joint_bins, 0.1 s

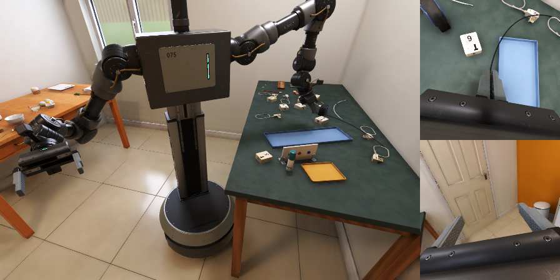R joints -20 36 44 129 -46 -3 -123, 454 -441 258, 94 34 -7, 34 -94 3, 110. L joints -6 118 -84 128 13 -41 -24, 146 689 108, 20 51 -84, 93 -36 0, 4. Torso joints 757. Base. Camera 914 -172 588, -80 25 -55, 32 95 -3

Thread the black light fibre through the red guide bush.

128 128 128 128 128 128 128 255 127 127 128 134 126 121 132 14 128 128 128 128
